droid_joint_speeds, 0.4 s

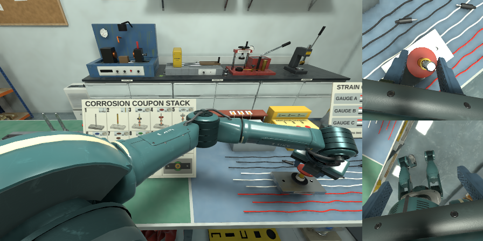R joints 132 30 -81 93 -48 115 -104, 335 -110 449, 0 0 -100, 0 -100 0, 110. L joints 78 5 -82 68 -130 77 60, 617 -24 91, 49 -3 -87, -7 -100 -1, 47. Torso joints 396. Base. Head 44 34. Camera 93 61 502, 60 57 -56, 69 -72 0

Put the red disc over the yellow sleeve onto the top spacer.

[0.00, 0.00, 0.00, 0.00, 0.00, 0.00, 0.00, 0.00, -0.11, -0.02, -0.06, -0.07, -0.07, -0.12, 0.02, 0.43, 0.000, 0.000, 0.000, 0.000, 0.00, 0.00]
